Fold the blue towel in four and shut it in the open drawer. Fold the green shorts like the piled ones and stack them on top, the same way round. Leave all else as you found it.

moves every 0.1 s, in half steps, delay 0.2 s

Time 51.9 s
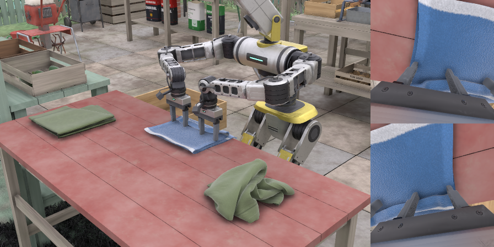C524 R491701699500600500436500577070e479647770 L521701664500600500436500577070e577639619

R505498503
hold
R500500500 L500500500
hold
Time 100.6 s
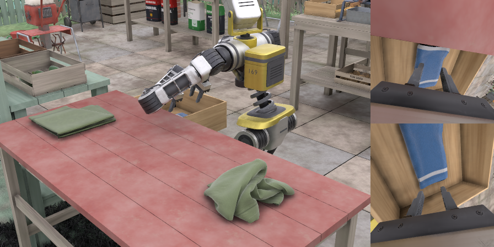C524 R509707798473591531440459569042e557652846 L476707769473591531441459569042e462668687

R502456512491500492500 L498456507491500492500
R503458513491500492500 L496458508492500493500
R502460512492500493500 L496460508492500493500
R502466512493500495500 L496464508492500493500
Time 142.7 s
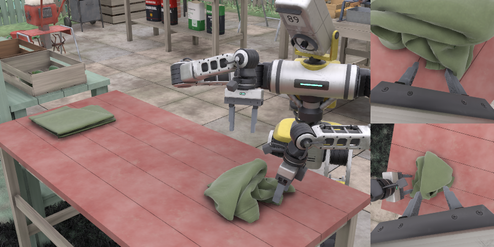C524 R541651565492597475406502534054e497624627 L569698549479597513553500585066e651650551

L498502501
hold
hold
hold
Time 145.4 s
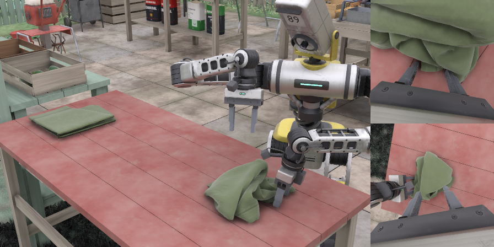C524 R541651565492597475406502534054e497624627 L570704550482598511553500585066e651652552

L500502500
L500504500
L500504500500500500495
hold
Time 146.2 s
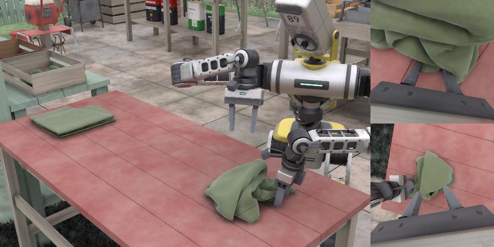C524 R541651566492596475406502534054e497624627 L570704551482598511553500585053e651652552

L499506498498500501496
hold
L499504496500500500495
hold
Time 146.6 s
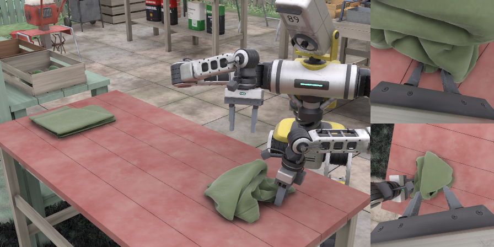C524 R541651566492596475406502534054e497624627 L570704551482598511553500585044e651653552

L499506496498500501497
hold
L499504498499500498495
hold
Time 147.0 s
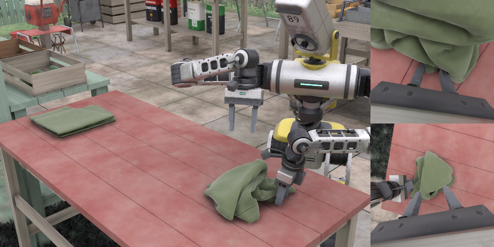C524 R541651566492596475406502534054e497624627 L570704551482598511554500584037e651653552

L497504497498498501495
hold
L499506498500500500496
hold
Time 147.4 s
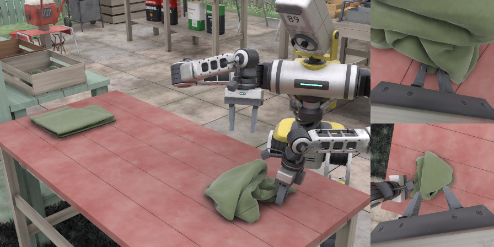C524 R541651565492596475406502534054e497624627 L570704551482598511553500585028e651652552

L499504498500500500495
hold
L499504498498500501495
hold
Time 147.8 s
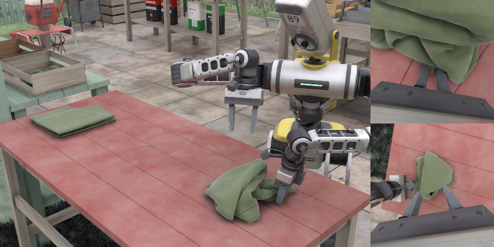C524 R541651565492596475406502534054e497624627 L570704550483598511553500585019e651652552

L499506498500500500496
hold
L500506497500500500496
L500504497
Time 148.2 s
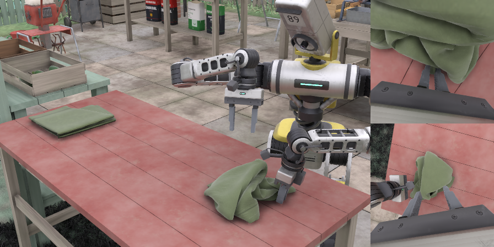C524 R541651566492596475406502534054e497624627 L570704551483598511553500585012e651652552

L499504498498500501495
hold
L499506498500500500500
hold
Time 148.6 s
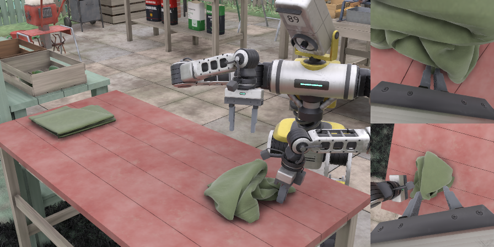C524 R541651565492596475406502534054e497624627 L570704550482598511553500585009e651653552

L499504498
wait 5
L509500495
L517498492
L521492491
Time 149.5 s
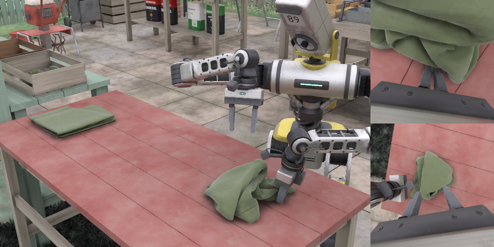C524 R541651565492596475406502534054e497624627 L570704550482598511553500585008e652653552

L522488492
L524488491500498500500
L523488494
L525486496500494500500
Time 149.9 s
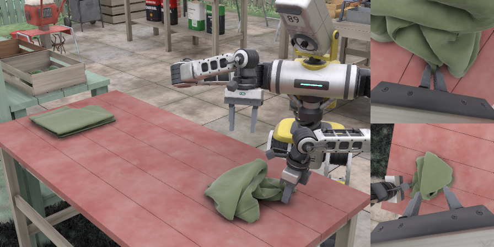C524 R541651565492597475406502534054e497624627 L575702548482598511553500585008e657652551

L526486497500492500500
L527486496500490500500
L529484497500490500500
L528484500500490500500
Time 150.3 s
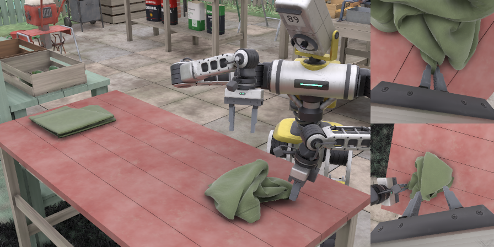C524 R541651565492597475406502534054e497624627 L580700547482598510549500587008e663651550

L528484500500490500500
L530484502500490500500
L529484505500490500500
L528484506500490500500
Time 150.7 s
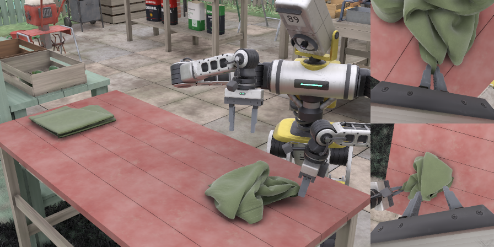C524 R541651565492597475406502534054e497624627 L587696547481598508542500591008e669650550

L528482506500490500500
L526484507500490500500
L525484508502492499500
L525486508502492499500
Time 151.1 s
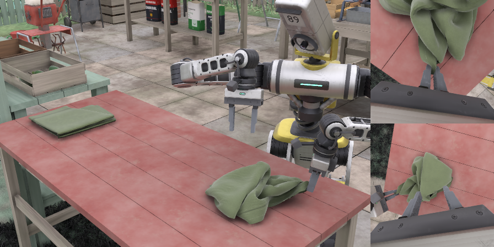C524 R541651565492597475406502534054e497624627 L593692548480598507534501594008e676648550

L523486510500492500500
L520486509500494500500
L518488509500494500500
L509494505
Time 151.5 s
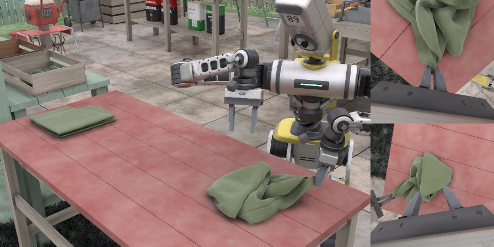C524 R541651565492597475406502534054e497624627 L598689550480598506528500596008e681647551

L504498502
hold
hold
hold
hold
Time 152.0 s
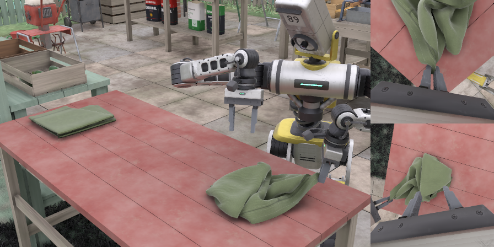C524 R541651565492597475406502534054e497624627 L600688551480598505526500597008e682647551

R491500505496494501500 L497486503500494500500e499488498
R485498510491490502500 L494470505498488501500e497480497
R480498514491488502500 L493462508498486501500e492480496
R477498513490486503500 L493462508501484502500e495480497
R476498512488486502500 L491460508501484502500
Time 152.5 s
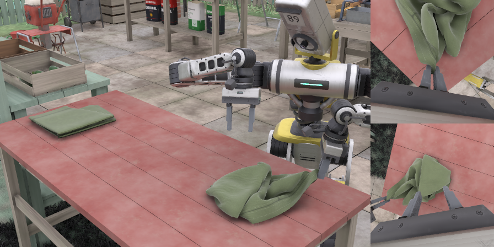C524 R538651567493595470404502528054e495625632 L599683552479598503519501598005e681644550

R477498513488486502500 L492460509500484503500
R477498513490484503500 L493458508500482503500
R479498512488484504500 L495458507501482502490
R479498512487482503500 L495458507501482502500
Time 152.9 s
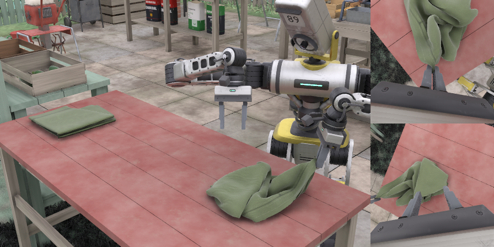C524 R533650570495592461401502517054e491627641 L598674554477597501506501600005e680639550

R480498511487482503500 L497460505500480503500
R483498508487482503500 L498460504500478503500
R485498507487482500500 L501460502500478503500
R488500507487482497500 L501462502500478500500
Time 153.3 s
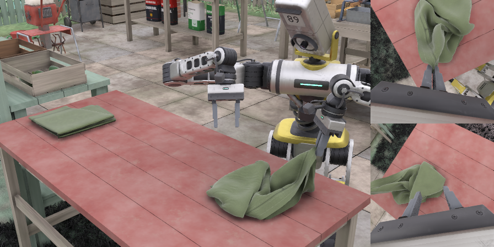C524 R528650572499588452400500503054e489630651 L597665555476597498491500600005e678634550

R492500509488480494503 L501462502498476501500
R493500508489478493500 L503462500498476501500
R493502508489478493500 L504462502498476501500
R493504508489480493500 L503462500498476501500
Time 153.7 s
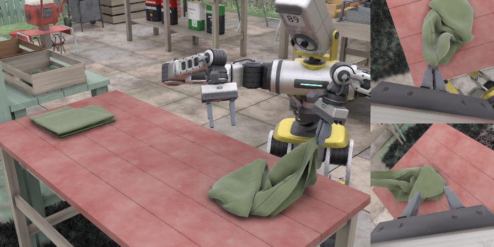C524 R526650574510583445401503487057e488633662 L597656555476597493474501596005e677629550

R493504511488480494500 L501462502498476501500
R494506512488478494500 L501462502500476503500
R496506511489478493503 L504462502498476501500e497468505
R496508511489480493500 L504464502498474501500e500456510
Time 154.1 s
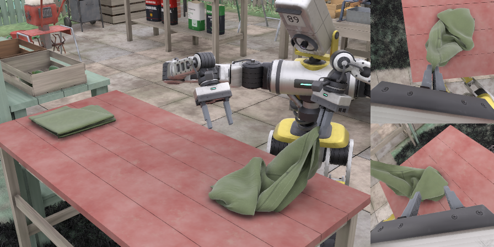C524 R525651577523577441405506471057e488635672 L598648556476596488456501590005e675624550

R497510513489480493500 L503464500498474501500e504454512
R499510511488478494500 L503466500500476503500e502462512
R499510511488478494500 L503468500500476503500e498468510
R500512513489480493500 L504468502498476501500e499466511
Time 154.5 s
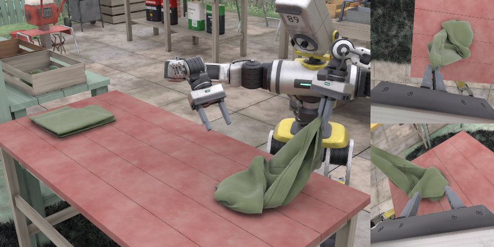C524 R525653579536571439411507455060e490636680 L598640556478596482440501580005e676615553

R500512513489480493500 L504468502498476501500e503458516
R501514514488480494503 L506472501500478500500e501464514
R503514513489480496500 L504472499498478501500e497472513
R504514512491480495500 L503474500498478501500e498470514
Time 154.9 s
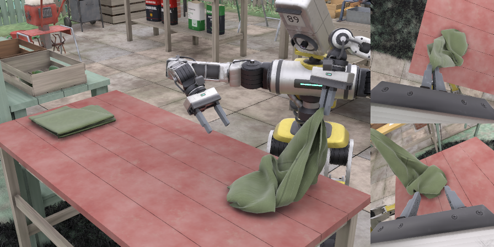C524 R525656582549563440420507441063e492635685 L599633556481596479427501568004e676607555

R504514512491480495500 L503476500498478501500e502464519
R504514512491482495500 L504476502498478501500e501470517
R504516512491482495500 L504478502498480501500e497478513
R504516512491482495500 L504480499498480501500e498482510
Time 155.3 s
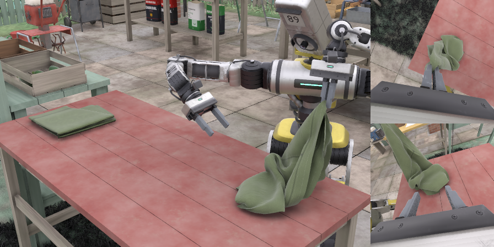C524 R526659585560557444430505429063e492636687 L600628557484595475417501555004e675600559

R506514511492484496503 L504482499498480501500e500478513
R506514511492484496500 L504484502498482501500e500480513
R506514511492484496500 L503486500500484503500e499484511
R506514508493486495500 L503488500501484502500e499484511
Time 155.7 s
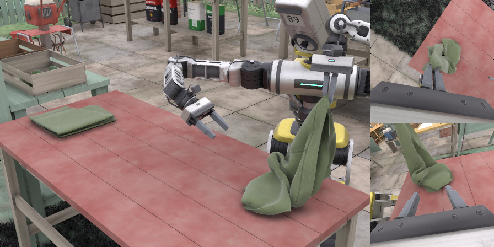C524 R527662587569551449440502420066e492636687 L601624557487595472410501543004e675596561

R505512506493488495500 L503488500500486500500e500482513
L501492502498492501500e499488508
R501502502 Le501496502
L502498499
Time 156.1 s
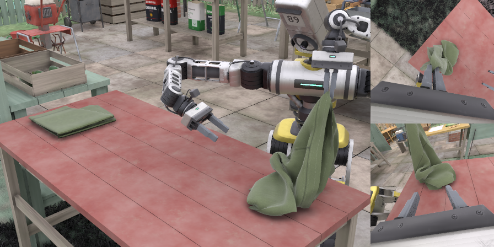C524 R528665588575546453447500415066e492636686 L601622557489595471406500534004e675593564

hold
hold
B496500497
B489500492
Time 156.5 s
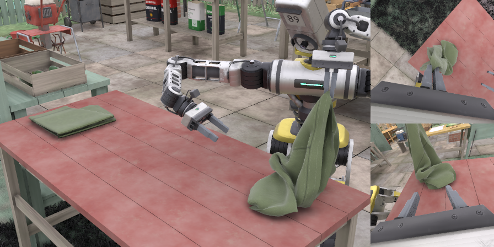C524 R528665588575547453447500415066e492636686 L601622557489595471406500534004e675593564

B479500486
B469501479
L500498503 B460501473
R501498504 B453501468
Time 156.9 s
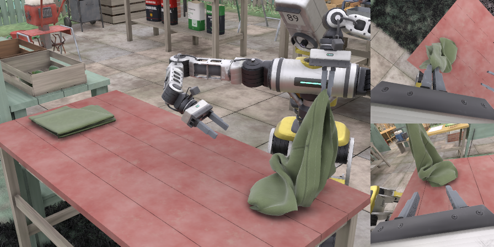C524 R528665600573547450443500418066e496636699 L600622565488595472408500538004e674593569

L500498503 B447502463
R500500503 B441502459
B437502457
B434503455
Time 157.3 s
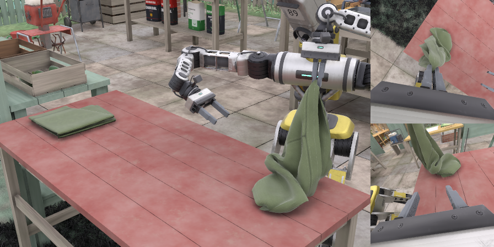C524 R532665632567547442434500425066e512636734 L600622589485595473412500548004e674593585

B433503454
B433503454
B435503455
B437503456
